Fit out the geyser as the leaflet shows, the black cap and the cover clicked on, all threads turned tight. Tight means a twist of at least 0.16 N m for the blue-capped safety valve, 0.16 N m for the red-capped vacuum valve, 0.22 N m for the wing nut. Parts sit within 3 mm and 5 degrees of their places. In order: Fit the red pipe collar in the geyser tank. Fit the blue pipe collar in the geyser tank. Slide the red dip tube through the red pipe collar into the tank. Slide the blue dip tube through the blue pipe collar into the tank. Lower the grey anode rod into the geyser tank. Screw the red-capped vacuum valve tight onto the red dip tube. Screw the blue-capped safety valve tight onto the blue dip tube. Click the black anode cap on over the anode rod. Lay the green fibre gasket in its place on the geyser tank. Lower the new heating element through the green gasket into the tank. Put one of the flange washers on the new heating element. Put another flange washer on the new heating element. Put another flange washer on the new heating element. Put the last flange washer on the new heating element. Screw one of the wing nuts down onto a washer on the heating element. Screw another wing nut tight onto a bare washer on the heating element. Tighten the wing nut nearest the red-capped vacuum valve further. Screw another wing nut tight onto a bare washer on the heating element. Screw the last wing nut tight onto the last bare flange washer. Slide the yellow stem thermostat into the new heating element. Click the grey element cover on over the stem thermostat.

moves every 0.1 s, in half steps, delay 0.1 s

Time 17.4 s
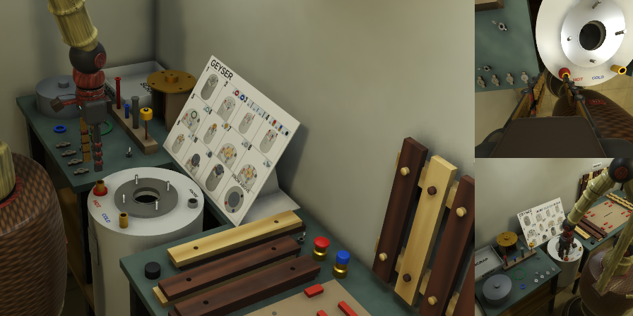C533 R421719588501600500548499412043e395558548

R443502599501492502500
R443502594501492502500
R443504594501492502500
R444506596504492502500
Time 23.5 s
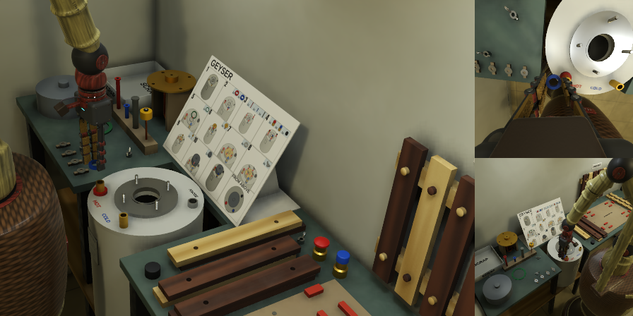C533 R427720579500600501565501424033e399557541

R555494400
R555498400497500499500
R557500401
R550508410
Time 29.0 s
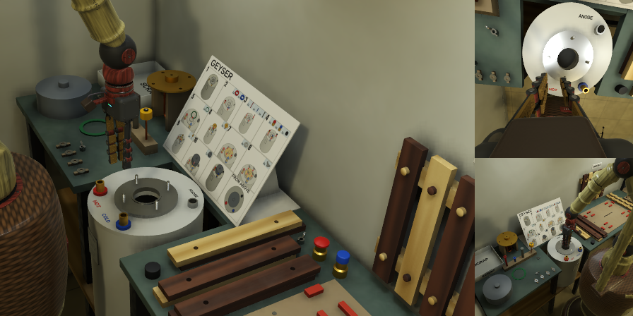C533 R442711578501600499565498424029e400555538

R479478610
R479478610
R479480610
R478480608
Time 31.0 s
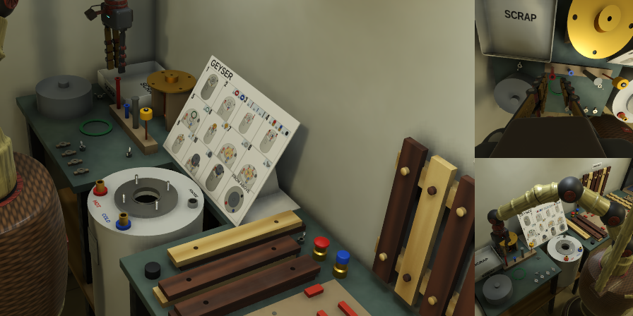C533 R422700684500600499565499424029e398581594

R500504500
R499502498502500499500
hold
hold
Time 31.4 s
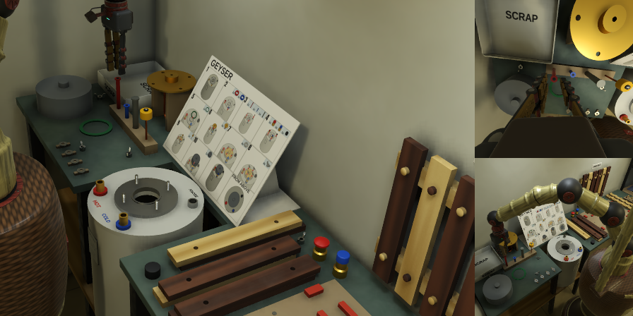C533 R422702684500600500565500424029e398581594

hold
R499512494
R499528494
R499532494
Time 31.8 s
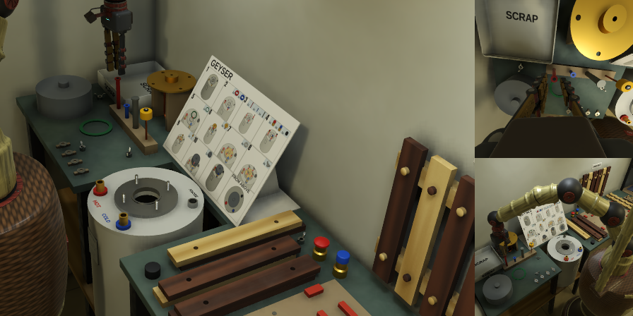C533 R422703684501600500565500424029e398582595

R498522497
R498508497
hold
hold
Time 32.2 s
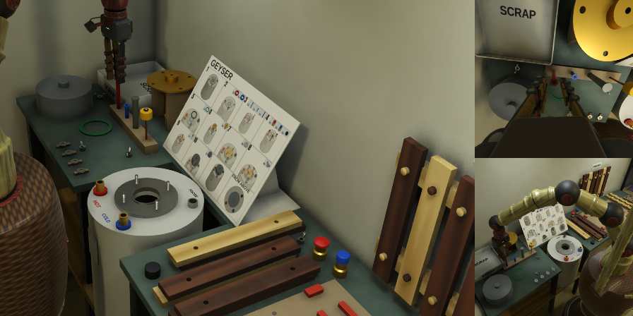C533 R422709684501600500565500424029e398584596

R501496497500500500485
hold
R499496498
hold
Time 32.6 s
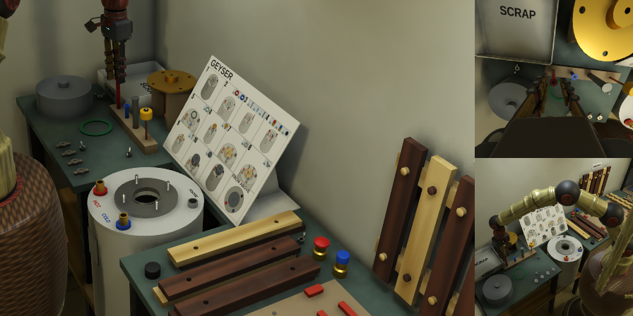C533 R422709684501600500565500424029e398584596

hold
hold
hold
hold
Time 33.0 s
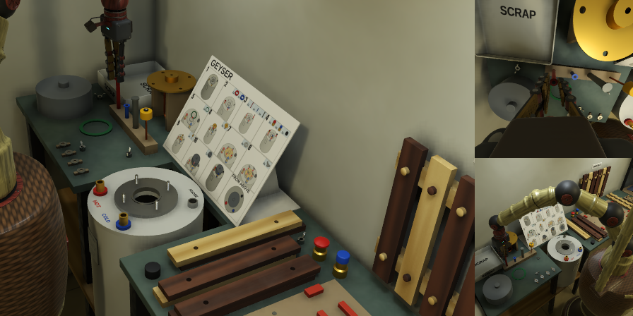C533 R422708684501600500565500424018e398584596

hold
R500496496500500500496
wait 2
R499496498
hold
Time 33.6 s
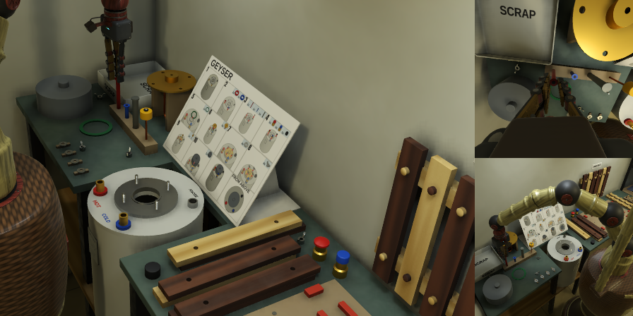C533 R422708684500600500565500424017e398584596

hold
hold
hold
R498476497
R498454497
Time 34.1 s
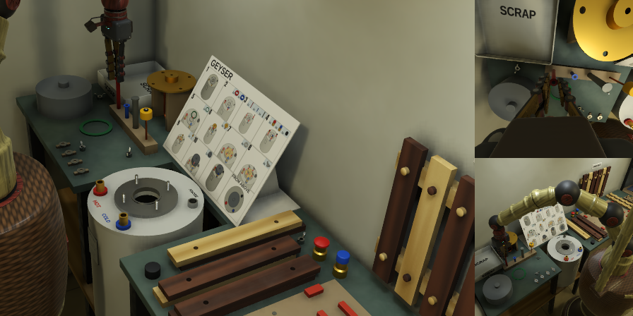C533 R422707684500600500565500424017e398584596

R499428498
R499420491
R502424466
R504440434
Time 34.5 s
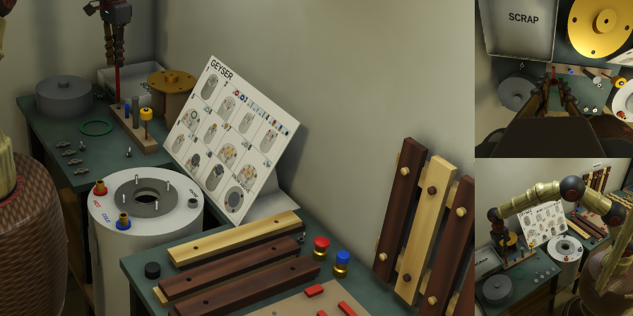C533 R422694683501600500565500424017e397578592

R506460407
R506476393
R506486388
R504490389
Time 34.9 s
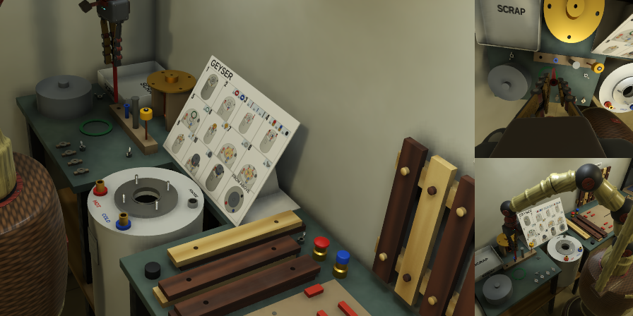C533 R423687663501600501565500424017e396566578

R505494391
R506496388
R506494388
R506494388
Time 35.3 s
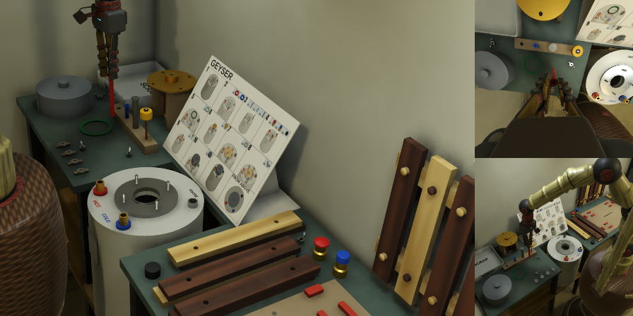C533 R425687638501600501565500424017e393556558

R504496389
R506498388
R505496391
R504498389
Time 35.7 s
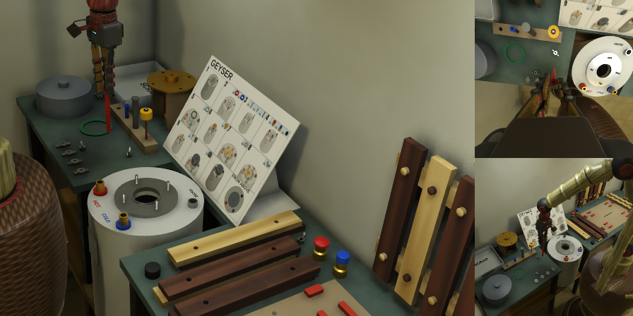C533 R426687615500600501565500424017e390550542

R506500388
R507502390
R507506390
R506512395
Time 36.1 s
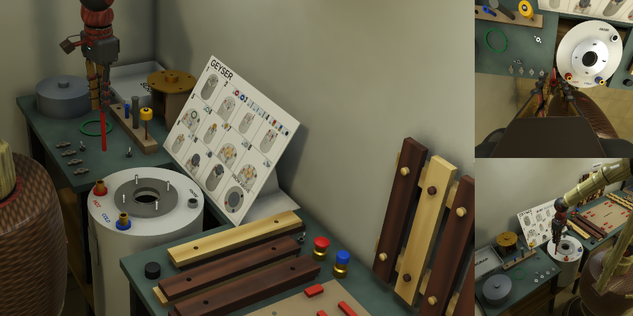C533 R428688592500600501565501424017e384548527

R504518411
R504520431
R503520456
R501518476
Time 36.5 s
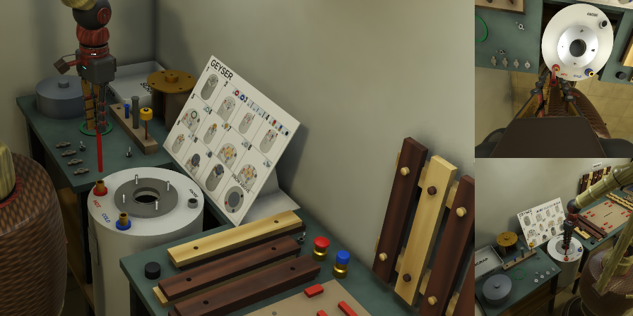C533 R428692578500600501565500424017e382547522

R500512488
R500506493
R500502496
R500500496
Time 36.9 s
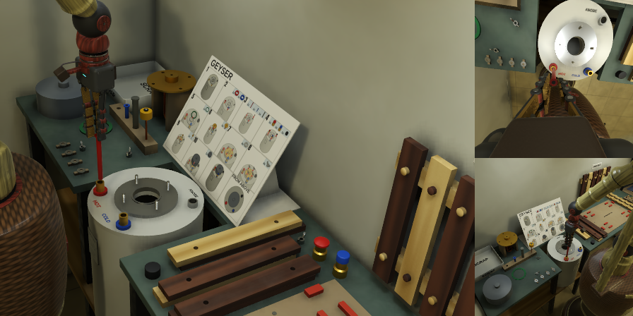C533 R429695576501600500565499424017e383548522

hold
hold
R499498498
hold
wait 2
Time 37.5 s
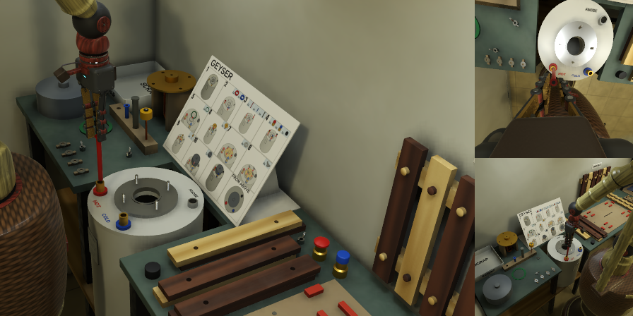C533 R429695576501600500565499424017e383548523

R496498498
R493500497
R494500499
R496500498
R499502498
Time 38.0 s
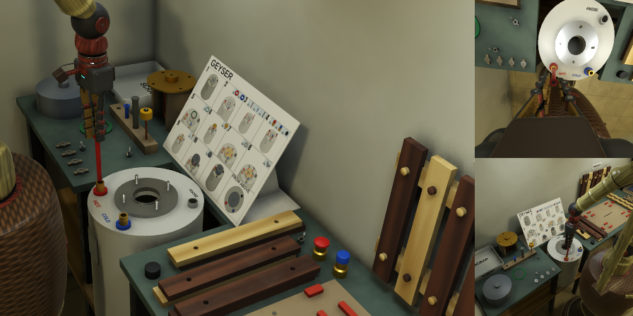C533 R428695576501600500565499424017e383548523

R501504497
R501504497
R498504497
R498504497
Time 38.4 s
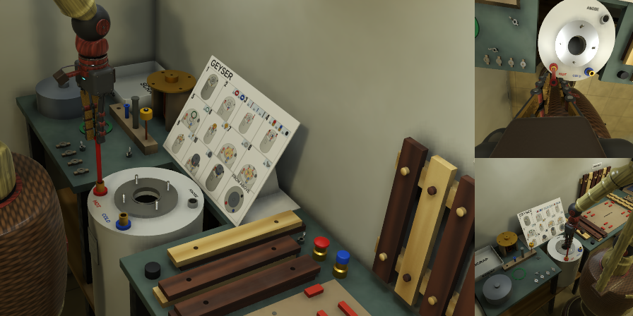C533 R428697576501600500565499424017e384548524

R498506497
R498514497
R499526498
R501538497
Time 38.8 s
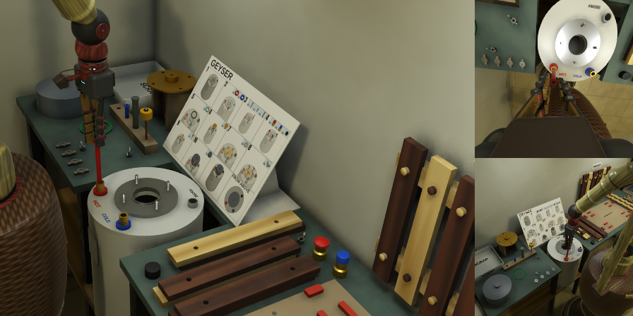C533 R428700576501600500565499424017e385549525

R501546497
R498552497
R498552497
R498550497
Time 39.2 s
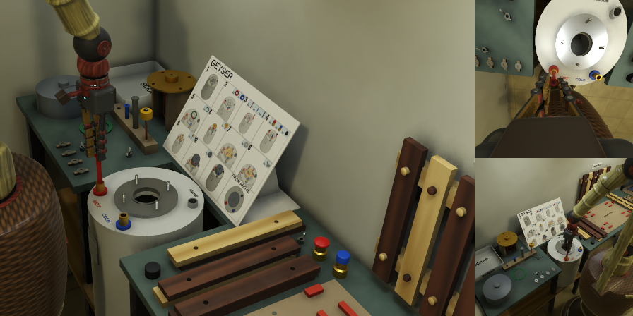C533 R428711576500600499565499424017e391552532

R498550497
R499550498
R499550498
R498538497
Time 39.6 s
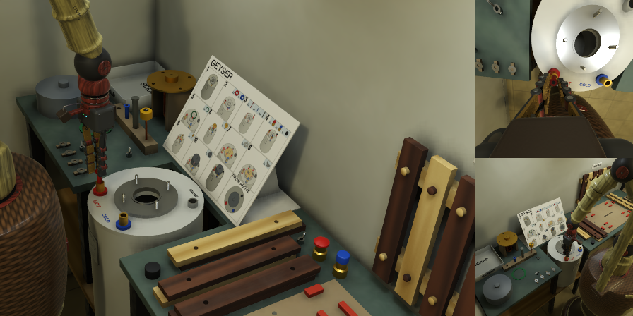C533 R428722576501600500565499424017e398558541

R500524496
R500508496
R499500498
hold
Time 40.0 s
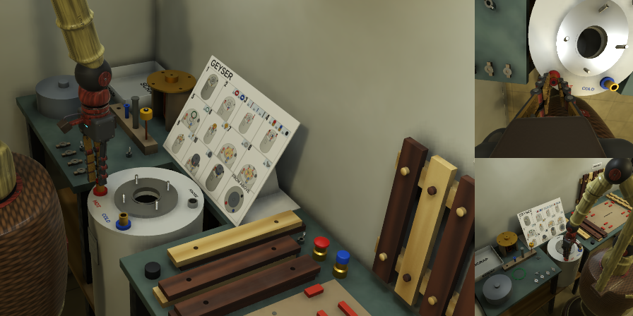C533 R428727576501600500565499424017e402561545

hold
R499496498500500500510
R499496498500500500508
hold
hold
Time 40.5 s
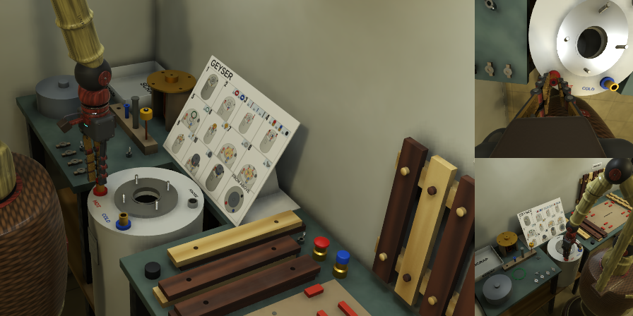C533 R428727576501600500565499424017e401561545

R500498496
hold
hold
hold
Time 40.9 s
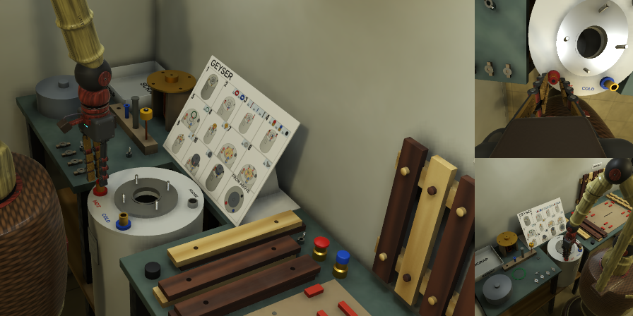C533 R428727576501600500565499424025e402561545

hold
hold
hold
hold
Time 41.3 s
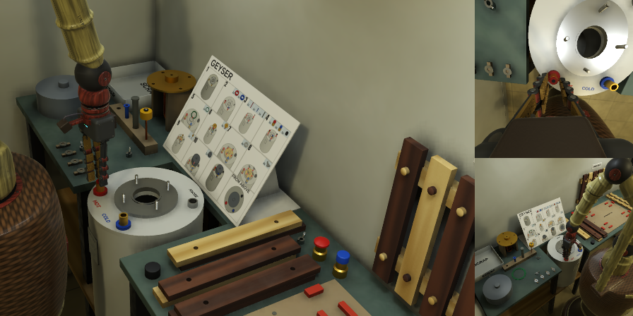C533 R428727576501600500565499424025e402561545

hold
hold
hold
hold
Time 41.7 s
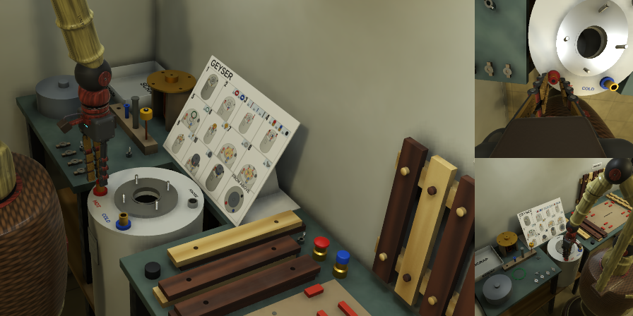C533 R428727576501600500565499424025e402561545

hold
hold
R499476498
R499456506
R502444537
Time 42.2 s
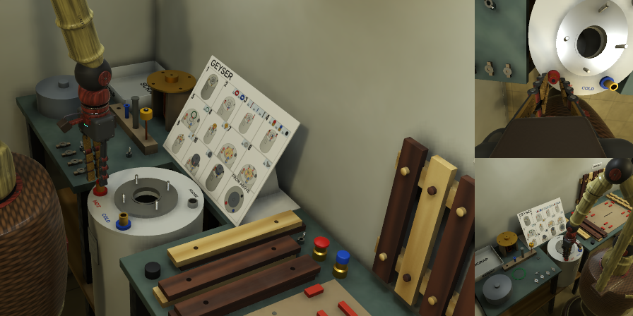C533 R428724576501600500565499424025e399559542

R500446568501500502503
R502454595
R503464607
R504472608
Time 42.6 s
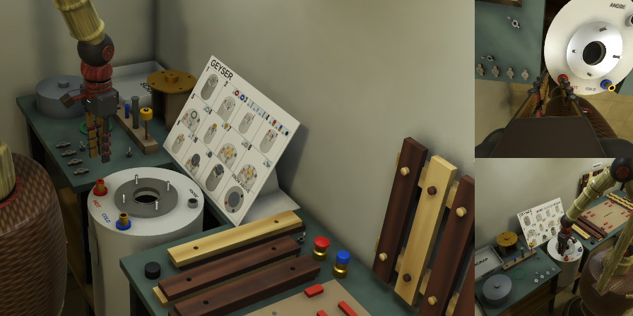C533 R428714592500600500565500424027e396557546

R504474608
R503474607
R501474608
R502476609
